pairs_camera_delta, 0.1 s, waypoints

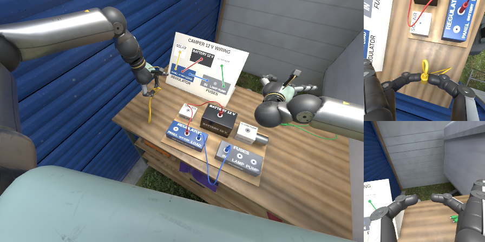R 380 -155 563, 55 -59 60, 83 49 -28, 24, tips 0 -21 129, 23 101 131, 0 20 130, -23 102 129. L -125 -141 694, 27 51 82, -34 84 -41, 8, tips 0 14 127, 23 -103 129, 0 -12 130, -23 -103 128. Base. Head 13 56. Camera 679, 0 -56 -83

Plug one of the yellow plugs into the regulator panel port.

R: position x=+1 y=+0 z=+0 rotation rx=-0.1 ry=-0.3 rz=+0.0 grip=+1 thumb thumb_x=+0 thumb_y=+0 thumb_z=+0 index index_x=+0 index_y=+3 index_z=-3 middle middle_x=+0 middle_y=+1 middle_z=+0 ring ring_x=+0 ring_y=+0 ring_z=+0 | L: position x=+28 y=+40 z=-41 rotation rx=-6.4 ry=+9.6 rz=-7.8 grip=-8 thumb thumb_x=+0 thumb_y=-13 thumb_z=-7 index index_x=+0 index_y=+0 index_z=+0 middle middle_x=+0 middle_y=+23 middle_z=-16 ring ring_x=+0 ring_y=+0 ring_z=+0 | base forward=+0 left=+0 turn_left=+0.0 | head pan=-0.4 tilt=+0.0
